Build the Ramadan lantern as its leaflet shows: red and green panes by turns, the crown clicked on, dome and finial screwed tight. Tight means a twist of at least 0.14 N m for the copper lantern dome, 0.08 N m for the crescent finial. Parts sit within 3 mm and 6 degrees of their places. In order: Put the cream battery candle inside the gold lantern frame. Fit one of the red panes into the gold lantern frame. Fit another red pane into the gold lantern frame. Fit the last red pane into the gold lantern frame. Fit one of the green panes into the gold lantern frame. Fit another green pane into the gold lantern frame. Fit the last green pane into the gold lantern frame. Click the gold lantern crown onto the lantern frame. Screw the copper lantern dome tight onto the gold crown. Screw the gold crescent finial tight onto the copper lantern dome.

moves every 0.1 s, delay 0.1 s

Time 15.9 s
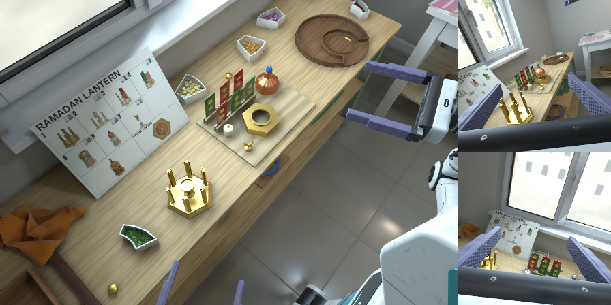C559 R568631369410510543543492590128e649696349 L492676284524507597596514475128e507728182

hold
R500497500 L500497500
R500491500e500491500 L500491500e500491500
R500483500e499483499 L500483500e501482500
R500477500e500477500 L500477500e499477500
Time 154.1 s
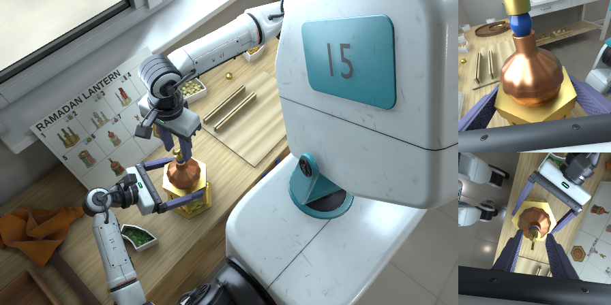C559 R469676355499600500410500544044e534606394 L473713357577542548553500415119e453702259

R499501500500447499500
R499501501500446500500
R500501500500446500500e498507502
R500500500501447500500
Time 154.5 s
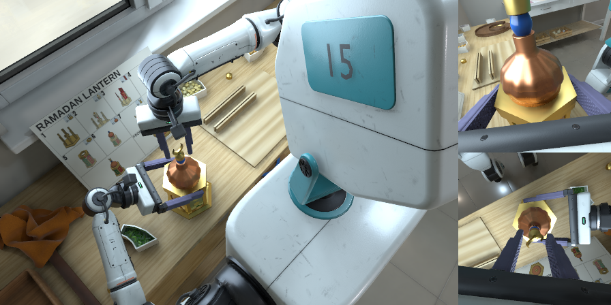C559 R469676355500600499406499465044e533611396 L473713357577542548553500415119e453702259

R499500500501447500500
R499500500500447500500
R500501500500447499500
R500500501500446500500
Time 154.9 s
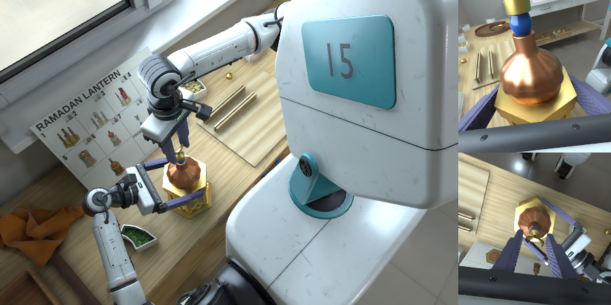C559 R469676355500600500460500408044e532615397 L473713357577542548553500415119e453702259

R500500500500450500500
R500501501501469500500
R499501499500489500500
hold
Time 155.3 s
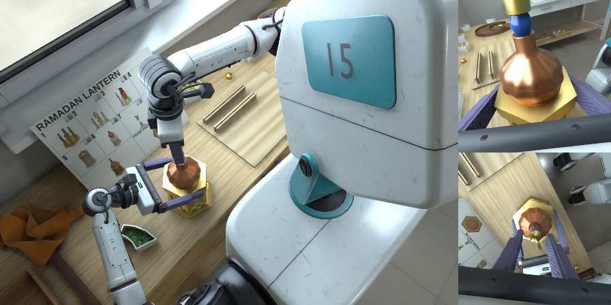C559 R469676355500600500518500402044e531618397 L473713357577542548553500415119e453702259

R500500500500501500460
R500500501500501500460
R499500501500500500460
hold
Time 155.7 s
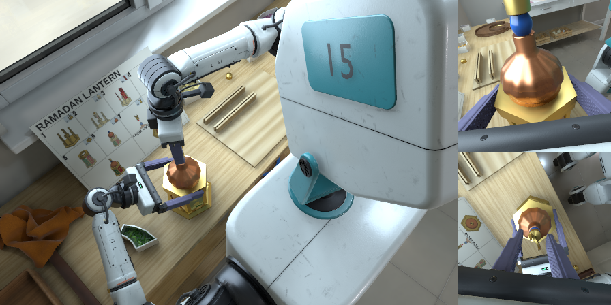C559 R469676355500600500517500402044e531618397 L473713357577542548553500415119e453702259

hold
R500500500500500500470
hold
hold
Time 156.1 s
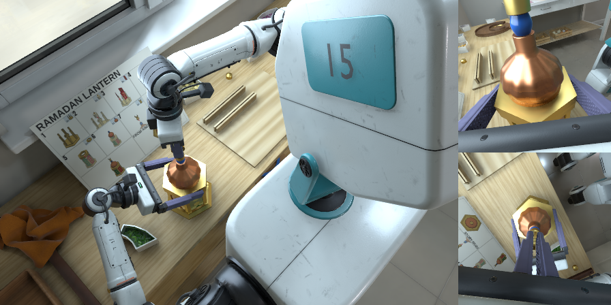C559 R469676355500600500518500402007e531618397 L473713357577542548553500415119e453702259

hold
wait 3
R500501501500523499504e502493499
R500501501500545499500
R500501501501553500500
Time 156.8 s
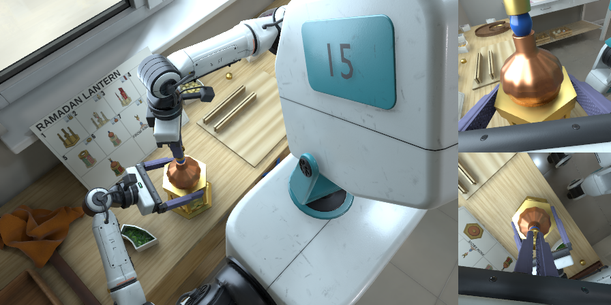C559 R469676355500600499495499400007e531617397 L473713357577542548553500415119e453702259

R500501501501553500500
R500501501500553500500
R500501501500554500500
R500501501500553500500
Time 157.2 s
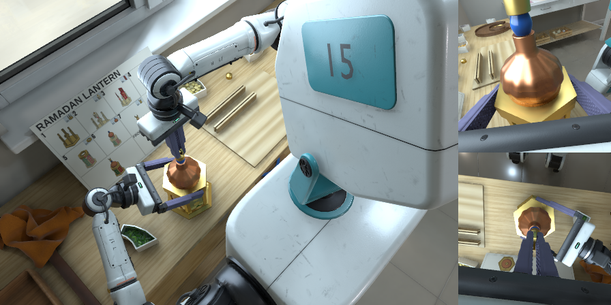C559 R469676355500600500425500434007e532614396 L473713357577542548553500415119e453702259

R500501501500553500500e503488497
R500501501500553500500
R500501500500553500500
R500501501500553500500
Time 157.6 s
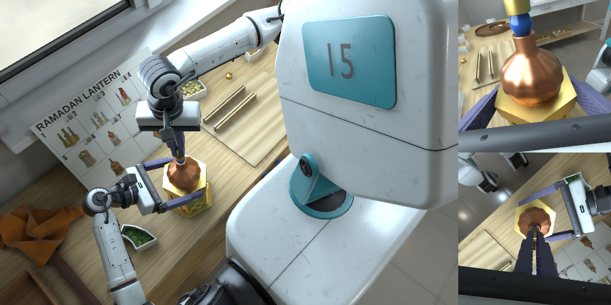C559 R469676355500600500402500519007e533608395 L473713357577542548553500415119e453702259

R499501501500553500500
R499501501500554500500e503487495
R499501501500554500500
R499501501500553500500
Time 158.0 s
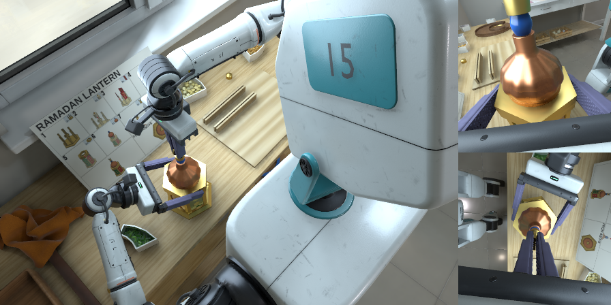C559 R469676355500600500446500584007e534603393 L473713357577542548553500415119e453701259

R499501501501553500500
R499501501501553500500
R499501501500553500500e503485491
R499501501500553500500
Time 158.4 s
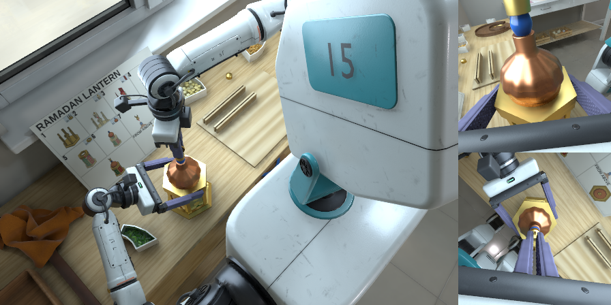C559 R469676355500600500513500599007e535600391 L473713357577542548553500415119e453701259

R499501501501553500500
R499501501501553500500
R499501501501553500500
R499501501500553500500
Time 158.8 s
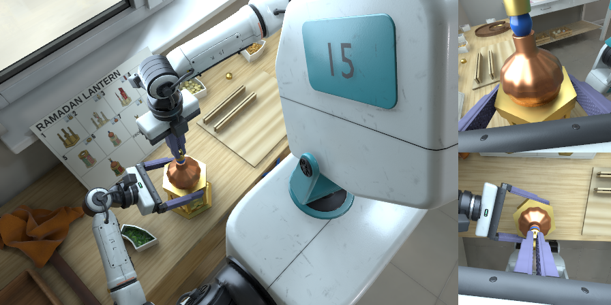C559 R469676355500600500581500559007e536594386 L473713357577542548553500415119e453701259

R499501502500553500500
R500501502501553500500e502484482
R500501502501550500500
R500501501501532500500
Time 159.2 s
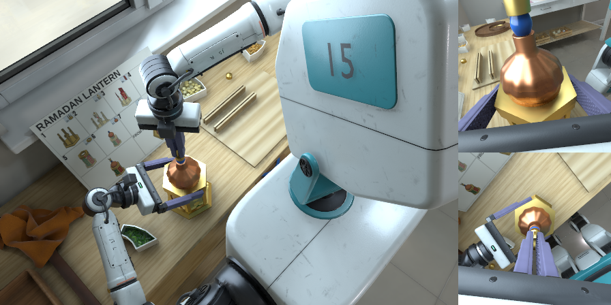C559 R469676355500600499599500484007e537588381 L473713357577542548553500415119e453701259

hold
R500501501500503499504
hold
hold
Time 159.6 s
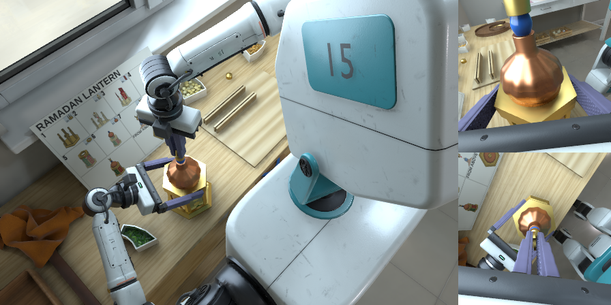C559 R469676355500600500594500467008e537586378 L473713357577542548553500415119e453702259

R500501501500501500500
hold
hold
R500501501500501500536
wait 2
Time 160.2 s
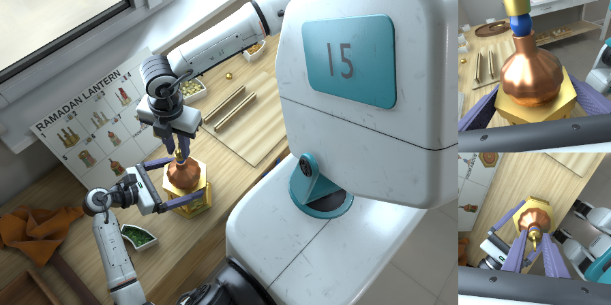C559 R469676355500600500594500466040e537586378 L473713357577542548553500415119e453702259

R499500500
L500504500
L500502499
L500501499499500500514
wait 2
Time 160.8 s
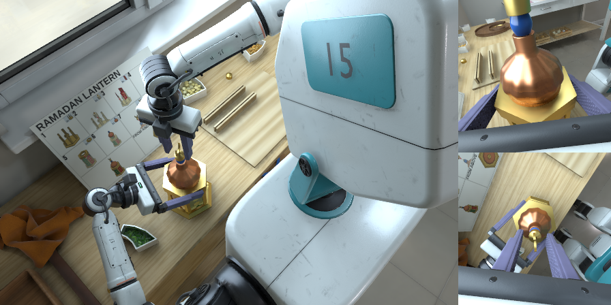C559 R469676355500600500594500466045e537586378 L473713357577542548553500415119e453702259

hold
hold
L500500500
R500494500 L495497497
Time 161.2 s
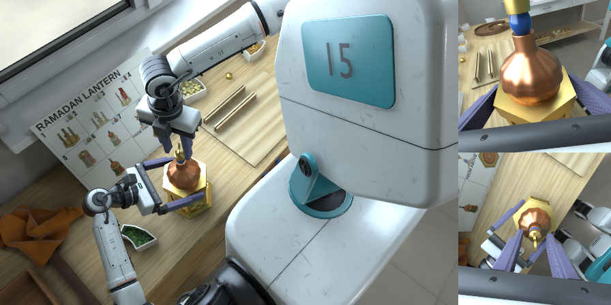C559 R469676355500600500594500466045e537586378 L473713357577542548553499415128e453702259

R500483500 L485492492
R501470501 L476486486
R504460502 L469483481
R512463509 L466481479
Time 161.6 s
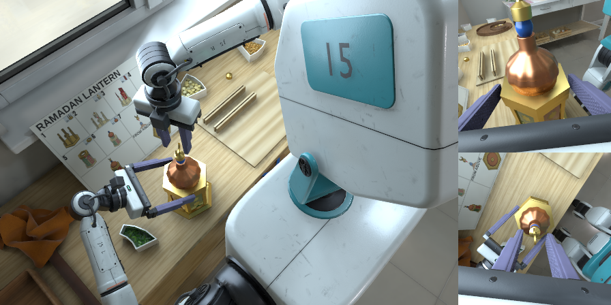C559 R470667355500600500594500466045e539584377 L466709353577542548553499415128e450699257

R525477520 L466481479
R534490528 L466481480
R538497531 L466482480e481480490
R538499530 L469483480e480477487
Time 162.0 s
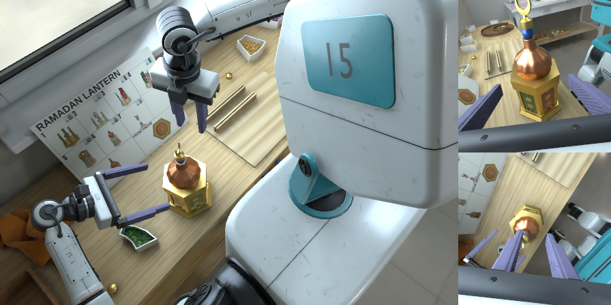C559 R481658365499600500594501466045e551579382 L451700343577542548553500415128e443693253

R538500530 L473485483e482477488
R535501528 L482490489e489485493
R530500524 L492496495
R521500516
